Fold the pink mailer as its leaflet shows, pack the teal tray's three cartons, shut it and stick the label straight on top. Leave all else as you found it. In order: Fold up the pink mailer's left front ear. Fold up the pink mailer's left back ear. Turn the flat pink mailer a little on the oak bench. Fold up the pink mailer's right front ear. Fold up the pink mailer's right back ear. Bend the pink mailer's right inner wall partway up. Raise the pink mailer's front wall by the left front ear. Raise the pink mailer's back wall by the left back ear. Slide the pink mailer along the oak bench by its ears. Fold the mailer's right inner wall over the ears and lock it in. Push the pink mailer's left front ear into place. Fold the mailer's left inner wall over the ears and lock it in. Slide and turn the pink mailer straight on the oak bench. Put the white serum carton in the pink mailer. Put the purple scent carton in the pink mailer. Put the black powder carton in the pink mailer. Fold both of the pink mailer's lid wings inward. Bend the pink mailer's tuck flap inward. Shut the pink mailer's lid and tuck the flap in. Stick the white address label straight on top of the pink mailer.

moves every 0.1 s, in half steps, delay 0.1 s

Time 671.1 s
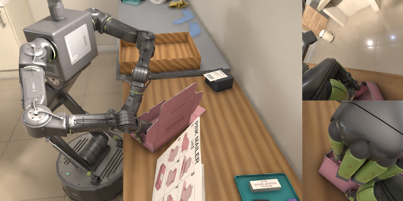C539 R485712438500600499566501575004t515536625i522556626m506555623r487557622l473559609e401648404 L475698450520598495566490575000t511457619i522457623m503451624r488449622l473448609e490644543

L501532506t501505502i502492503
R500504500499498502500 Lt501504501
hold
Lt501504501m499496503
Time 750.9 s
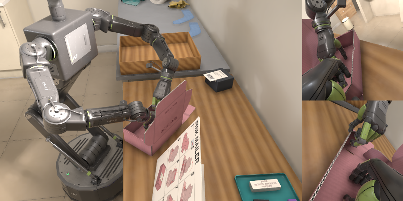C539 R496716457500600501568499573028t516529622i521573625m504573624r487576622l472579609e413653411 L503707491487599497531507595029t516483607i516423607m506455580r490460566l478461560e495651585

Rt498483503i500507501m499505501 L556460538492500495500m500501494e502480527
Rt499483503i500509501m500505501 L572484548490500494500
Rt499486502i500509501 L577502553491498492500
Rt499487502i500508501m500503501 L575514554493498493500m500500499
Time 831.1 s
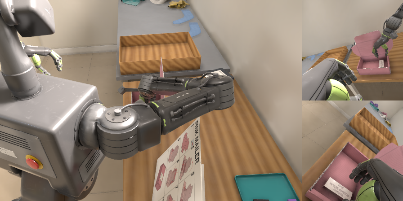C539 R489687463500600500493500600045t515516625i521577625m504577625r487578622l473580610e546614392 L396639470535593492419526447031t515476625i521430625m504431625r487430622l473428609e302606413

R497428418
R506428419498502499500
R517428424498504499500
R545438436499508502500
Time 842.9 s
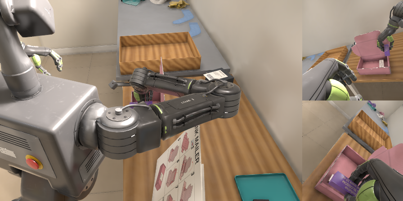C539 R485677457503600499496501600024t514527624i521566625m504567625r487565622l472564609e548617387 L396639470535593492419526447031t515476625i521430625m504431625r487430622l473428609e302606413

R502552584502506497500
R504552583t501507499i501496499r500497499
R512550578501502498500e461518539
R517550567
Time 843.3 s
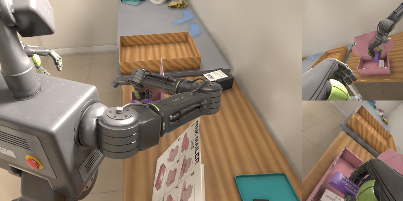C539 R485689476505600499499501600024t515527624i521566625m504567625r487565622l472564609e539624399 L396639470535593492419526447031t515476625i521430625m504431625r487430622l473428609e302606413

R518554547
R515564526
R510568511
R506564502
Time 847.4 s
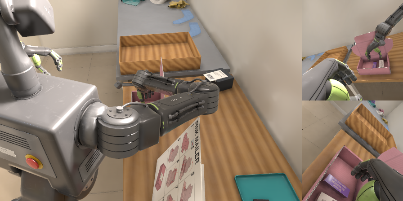C539 R487690476506600500499500600071t515504624i521591625m504590625r488591622l472592608e539625399 L396639470535593492419526447031t515476625i521430625m504431625r487430622l473428609e302605413

R505440406498496503500e546464446
R508442405500494504500e543466440
R508442405500494504500
R512442406498496503500l501499501
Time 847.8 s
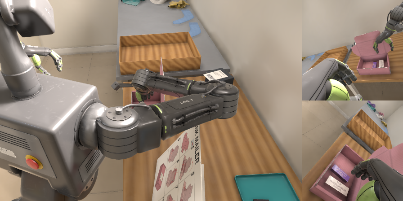C539 R487677456504600501495499600076t515501624i521592626m504592625r488593621l472594607e549618386 L396639470535593492419526447031t515476625i521430625m504431625r487430622l473428609e302605413

R522444410498498503500
R547448426498504503500l500499500
R573454444498510503500l500501500
R593464469498516503500
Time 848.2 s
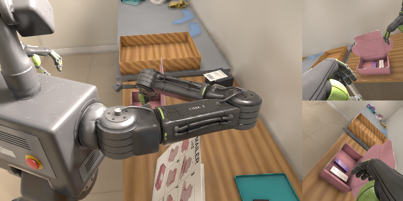C539 R493665438502600501495499600076t515501624i521592626m504592625r488593621l473593608e556612369 L396639470535593492419526447031t515476625i521430625m504431625r487430622l473428609e302605413

R605474488499520502500l500500501
R608480497500522500500l500499500
R608484497500524500500
R608488494500528500500l500502499
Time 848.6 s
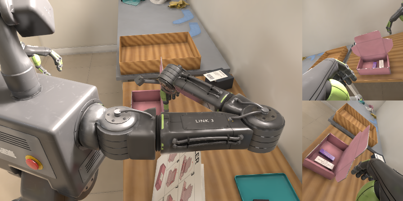C539 R514659434500600500509500600076t515501624i521592626m504592625r488593621l473592608e559609349 L397639470535593492419526447031t515476625i521430625m504431625r487430622l473428609e302605413

R609496488498532499500
R606502486499534497500
R605508483501536498500l499503499
R601512479500538500500
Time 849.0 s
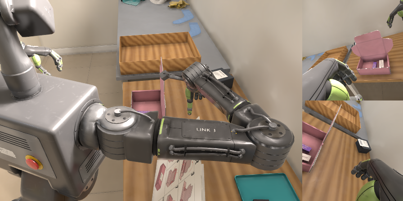C539 R538658432500600500532500595076t515501624i521592626m504592625r488593621l473591608e558609337 L397639470535593492419526447031t515476625i521430625m504431625r487430622l473428609e302605413

R594514474500538500500
R586518464501538498500
R578522455501538498500
R568526444501538498500
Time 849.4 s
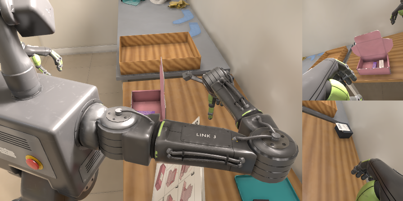C539 R559661426500600500557500582076t515501624i521592626m504592625r488593621l473593608e557609330 L397639470535593492419526447031t515476625i521430625m504431625r487430622l473428609e302605413

R561528432500538500500
R550534420500538500500
R540538414500538500500e481496448
R536540409500538500500e476500447 Le499506502
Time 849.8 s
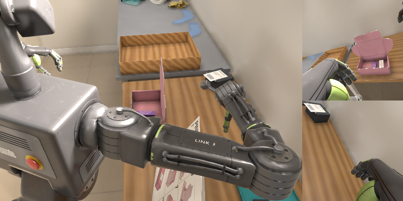C539 R573668412500600500579500562076t515501624i521592626m504592625r488593621l473594608e554608320 L397639470535593492419526447031t515476625i521430625m504431625r487430622l473428609e302605413

R537540407498538499500e477500450 Le499504502
R536538409499538497500e479496454
R536540409500538500500
R536540409500538500500
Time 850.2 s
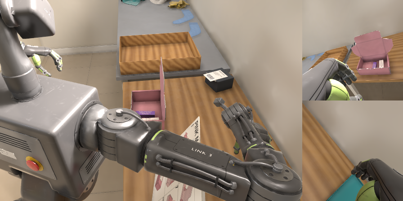C539 R581677392501600500593499537076t515501624i521592626m504592625r488593621l473594608e549608309 L397639469535593492419526447031t515476625i521430625m504431625r487430622l473428609e302606413

R535540406500538500500
R534540408500536500500
R534538413498534499500
R532534423498532499500e491502485
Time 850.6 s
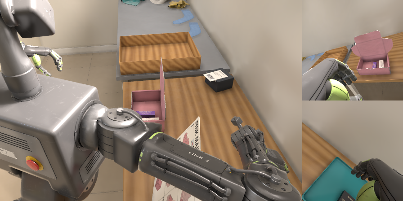C539 R589687371500600500600500509076t515501624i521592626m504592625r488593621l473594608e544606302 L397639469535593492419526447031t515476625i521430625m504431625r487430622l473428609e302606413

R526526441500524500500
R513514468500514500500
R502502489
hold
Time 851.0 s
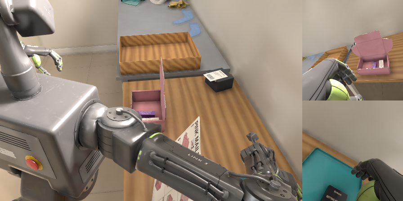C539 R594693358500600500600500490076t515501624i521592626m504592625r488593621l473594608e543606300 L397639469535593492419526447031t515476625i521430625m504431625r487430622l473428609e302605413

hold
hold
hold
R499500502
R498500503
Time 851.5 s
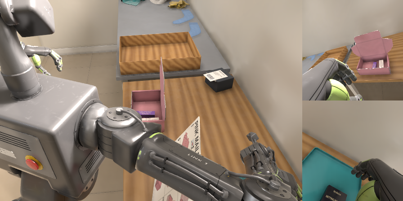C539 R594692358501600500600499490076t515501624i521592626m504592625r488593621l473594608e543606300 L397639469535593492419526447031t515476625i521430625m504431625r487430622l473428609e302605413

hold
hold
hold
R497520498500498500500t500501500i500499500m500499501r500499500
R494542494500496500500
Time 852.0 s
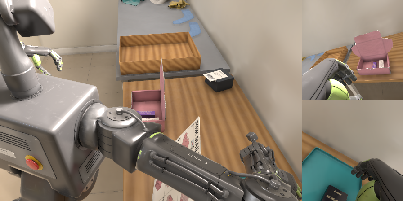C539 R594693358501600500600499490076t515501624i521592626m504592625r488593621l473594608e543606300 L397639469535593492419526447031t515476625i521430625m504431625r487430622l473428609e302605413

R493556493500496500500
R493562493500496500500
R495556497500496500500
R498546499
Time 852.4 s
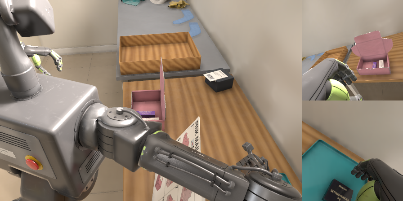C539 R592704357500600500600500493074t515502624i521592626m504591626r488592621l473594608e546607305 L397639469535593492419526447031t515476625i521430625m504431625r487430622l473428609e302605413

R500540500
R498534499
R498518499
hold
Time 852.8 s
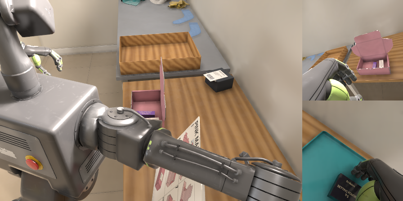C539 R592714357500600500600500494074t515502624i521592626m504591626r488592621l473594608e550609311 L397639469535593492419526447031t515476625i521430625m504431625r487430622l473428609e302605413

R500498500
hold
Rt500507500i500495500m500494500r500494500l500495502
Rt500513500i500489500m500488500r500488500l500488502
Rt500512500i500489500m500488500r500488500l500488501
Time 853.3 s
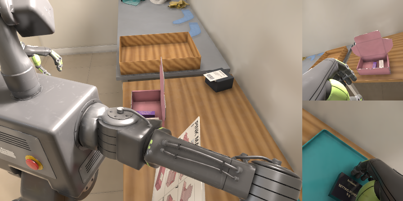C539 R592715357500600500600500494067t515506624i521588626m504588626r488589621l473590609e550609312 L397639469535593492419526447031t515476625i521430625m504431625r487430622l473428609e302605413

Rt500511500i500489500m500488500r500488500l500490500
Rt500504500i500495500m500494500r500495500l500498499
Rt500499500i500499500m500499499r500501500l500496500
Rt500505500i500499500m500499499r500499500
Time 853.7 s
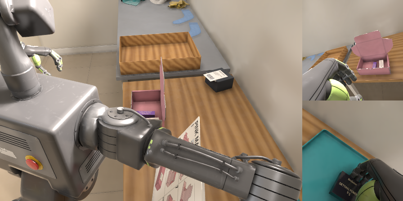C539 R592715357500600500600500494051t516512625i521578626m504578626r488578622l473579609e550609312 L397639469535593492419526447031t515476625i521430625m504431625r487430622l473428609e302605413

Rt500510499i500497499r500499500
hold
Rt500510499i500495499m500496499l500498500
Rt499509499
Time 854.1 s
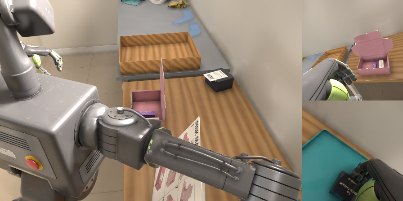C539 R592715357500600500600500494049t516514624i521578625m504578625r487578622l473575609e550609312 L397639469535593492419526447031t515476625i521430625m504431625r487430622l473428609e302605413

hold
hold
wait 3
R497472501
R497444501
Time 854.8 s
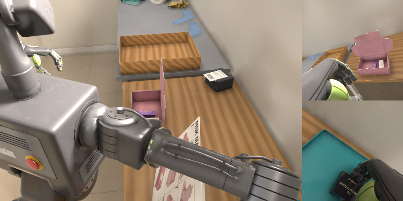C539 R592715357500600500600500494049t515513624i521578625m504578625r487578622l473574609e550609312 L397639469535593492419526447031t515476625i521430625m504431625r487430622l473428609e302605413

R497426501
R495420508500496500500
R488420526500490500500
R482428548500482500500
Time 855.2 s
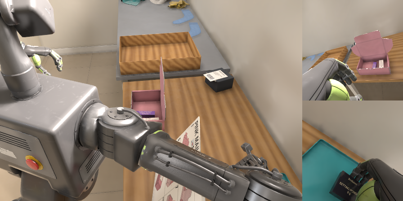C539 R592700357501600500600499495049t515513624i521578625m504578625r487578622l473574609e545605303 L397639469535593492419526447031t515476625i521430625m504431625r487430622l473428609e302605413

R475438569500474500500
R468450584500468500500
R466456592500466500500
R466458592500464500500
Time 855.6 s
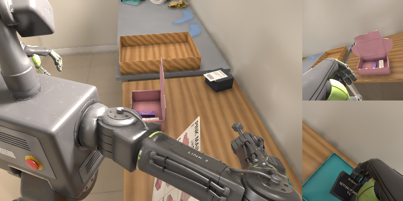C539 R587687371501600500599499513049t515513624i521578625m504578625r487578622l473574609e544604302 L397639469535593492419526447031t515476625i521430625m504431625r487430622l473428609e302605413

R467458590500464500500
R464456591502464501500
R464456591502464501500
R464456591500464500500
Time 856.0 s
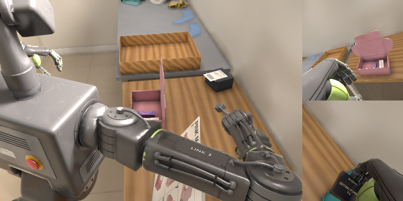C539 R579678392501600500592499540049t515513624i521578625m504578625r487578622l473574609e549606309 L397639469535593492419526447031t515476625i521430625m504431625r487430622l473428609e302605413

R464456591500464500500
R462456590500464500500
R457458584500464500500
R448462576500464500500
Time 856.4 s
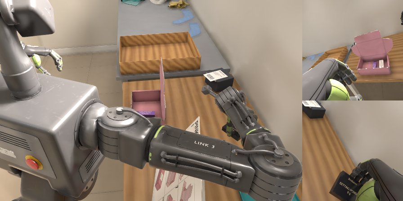C539 R572668412501600500577500563049t515513624i521578625m504578625r487578622l473574609e554608320 L397639470535593492419526447031t515476625i521430625m504431625r487430622l473428609e302605413

R437468562502464501500
R426470550502462501500
R416474539500462500500
R408480530500464500500
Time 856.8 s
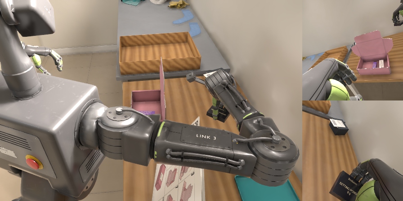C539 R558661427500600500556500583049t515513624i521578625m504578625r487578622l473574609e557609330 L397639470535593492419526447031t515476625i521430625m504431625r487430622l473428609e302605413

R403484522500464500500
R399486517500464500500e505496534 Le501500498
R395490512502466501500e505496536
R395496509502468501500e503502544
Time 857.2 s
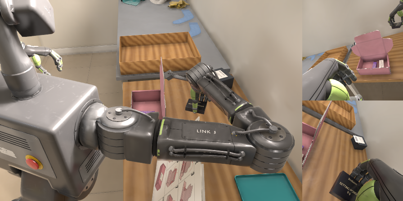C539 R537658432501600500531500595049t515513624i521578625m504578625r487578622l473574609e559609338 L397639470535593492419526447031t515476625i521430625m504431625r487430622l473428609e302605413

R395502505500470500500e502504553
R396506503499474502500e499506561
R396514500499478502500e497508569
R396518500500480500500
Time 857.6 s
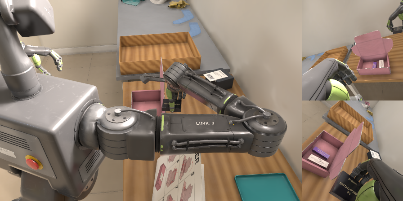C539 R514658434501600500509500600049t515513624i521578625m504578625r487578622l473574609e559610350 L397639470535593492419526447031t515476625i521430625m504431625r487430622l473428609e302605413

R402522514500482500500
R411528529500484500500
R431534553500490500500
R455538576501496498500e463522593
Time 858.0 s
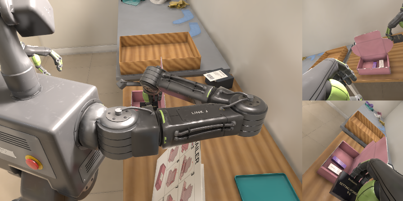C539 R492664438501600500495500600049t515513624i521578625m504578625r487578622l473574609e556614369 L396639470535593492419526447031t515476625i521430625m504431625r487430622l473428609e302605413

R473540587501500498500e461520581
R486540593502502497500e460520572
R491540593502504497500e456522567
R491540593502504497500e453522563
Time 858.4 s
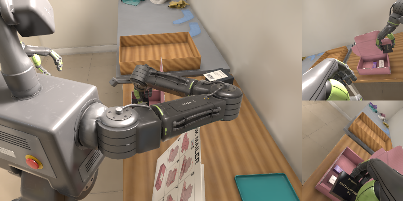C539 R485673457503600499494501600049t515513624i521578625m504578625r487578622l473574609e548619388 L396639470535593492419526447031t515476625i521430625m504431625r487430622l473428609e302606413

R494540593502504497500e451520559
R494540596502504497500
R496540592
R501542588503504499500
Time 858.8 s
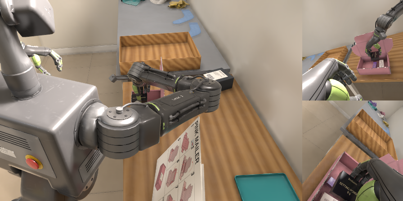C539 R483683478506600499497501600049t515513624i521578625m504578625r487578622l473574609e537623402 L396639470535593492419526447031t515476625i521430625m504431625r487430622l473428609e302605413

R510544582
R515546571
R515556547e457524523
R512562526e465526514
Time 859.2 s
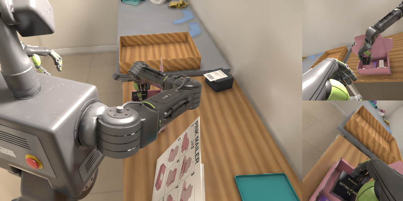C539 R483693496506600499498501600049t515513624i521578625m504578625r487578622l473574609e525629410 L396639470535593492419526447031t515476625i521430625m504431625r487430622l473428609e302605413

R510568511
R506566502
R506552499
R504536498501500498500
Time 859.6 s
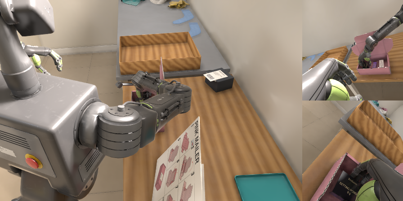C539 R484708500506600500498501600049t515513624i521578625m504578625r487578622l473574609e518636412 L396639470535593492419526447031t515476625i521430625m504431625r487430622l473428609e302605413

R502526497
R501520498
R501512498
R502502497
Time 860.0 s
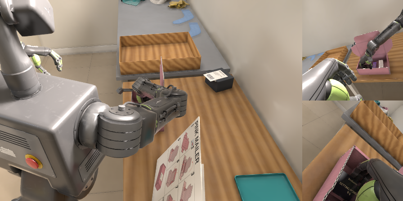C539 R485715500507600500498500600049t515513624i521578625m504578625r487578622l473574609e515640412 L396639470535593492419526447031t515476625i521430625m504431625r487430622l473428609e302605413

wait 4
R501500498t500505500i500498500m500498500
Rt501500500i500499500m500499500r500499500
Rt500498500i500502500m500502500r500502500l500502500
Rt500496500i500504500m500505500r500505500l500505500
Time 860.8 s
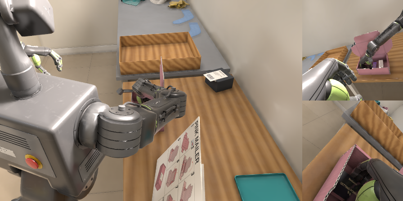C539 R485716500507600500498500600050t515513624i521578625m504578626r487578622l473574609e515640412 L396639470535593492419526447031t515476625i521430625m504431625r487430622l473428609e302605413

Rt500495500i500507500m500508500r500508500l500512500
R501496498t500495500m500508499r500506500l500511500
R501472498i500503500r500503500
R501442498m500504499
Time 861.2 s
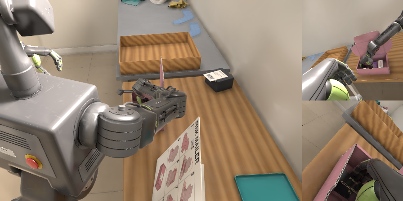C539 R485716500507600500498500600062t515508624i521585625m504585625r487585622l473586610e515640412 L396639470535593492419526447031t515476625i521430625m504431625r487430622l473428609e302605413

R502422497t500501500m500502500e526460504
R498416492m500500501e527452505
R491412480m500498500e529456499
R485414467500502500500m500497500e530460493
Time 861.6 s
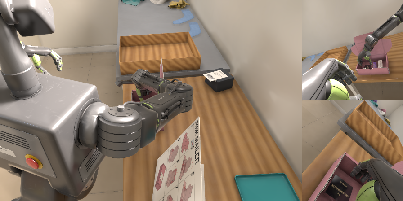C539 R484701500507600500498500600064t515507624i521585625m504588625r487586622l473587609e521632412 L396639470535593492419526447031t515476625i521430625m504431625r487430622l473428609e302605413

R479418451499504502500e535460486
R475426435500502504500
R481430424503498507500
R496434417505494510500
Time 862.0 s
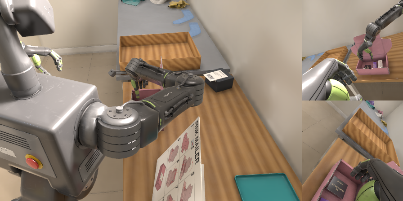C539 R480683490505600501500499600062t515508624i521585625m504585625r487586622l473587609e529624409 L396639470535593492419526447031t515476625i521430625m504431625r487430622l473428609e302605413

R512442413509488515500
R524448409512484519500e578484410
R531452406512484522500
R533454407511482524500
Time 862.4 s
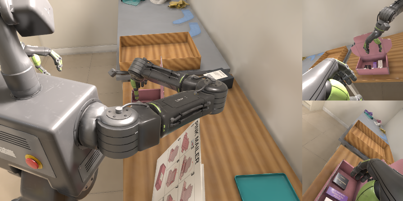C539 R481670472495600508493492599062t515508624i521585625m504585625r487586622l473587609e544621393 L396639470535593492419526447031t515476625i521430625m504431625r487430622l473428609e302605413

R533458407513480525500
R532458411514482523500
R525464426510484518500
R521472445508488514500
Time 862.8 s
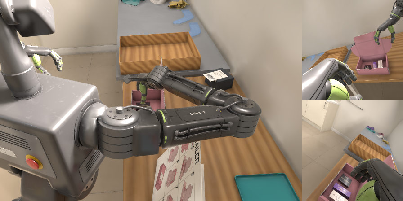C539 R487661452477596516482479596062t515508624i521585625m504585625r487586622l473587609e556618367 L396639470535593492419526447031t515476625i521430625m504431625r487430622l473428609e302605413

R512484470504494509500
hold
hold
R500500500500500500500
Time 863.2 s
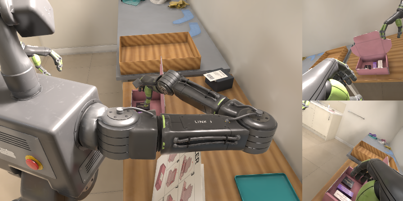C539 R489657445470593519478474594062t515508624i521585625m504585625r487586622l473587609e558616355 L396639470535593492419526447031t515476625i521430625m504431625r487430622l473428609e302605413

hold
hold
B501503496
B502509490
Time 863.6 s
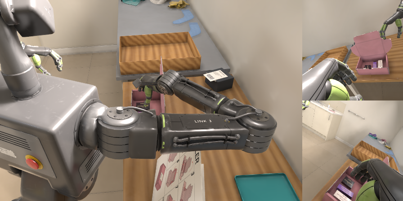C539 R489657445470594518478474594062t515508624i521585625m504585625r487586622l473587609e558616355 L396639470535593492419526447031t515476625i521430625m504431625r487430622l473428609e302605413

B503515482
B505521475
B507528468
B508533462
